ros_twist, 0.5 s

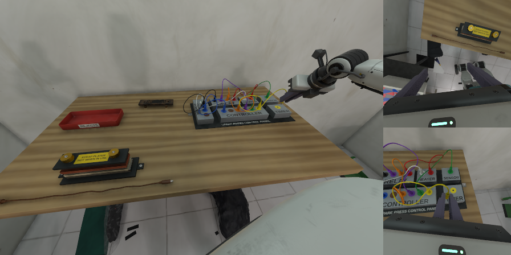R 427 -688 120, 54 -32 -78, -56 -83 -4, 12. L 410 326 287, 0 0 -100, 0 -100 0, 128. Base. Head -29 42. Camera 144 -40 439, 66 -36 -66, -48 -88 0

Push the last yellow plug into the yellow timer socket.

right_twist: {linear: {x: 0.056, y: -0.093, z: -0.075}, angular: {x: -0.15, y: -0.12, z: 0.06}}
right_gripper: {position: 0.000}
left_twist: {linear: {x: 0.000, y: 0.000, z: 0.000}, angular: {x: 0.00, y: 0.00, z: 0.00}}
left_gripper: {position: 0.128}
cmd_vel: {linear: {x: 0.000, y: 0.000}, angular: {z: 0.000}}
head: {pan: 0.00, tilt: 0.00}
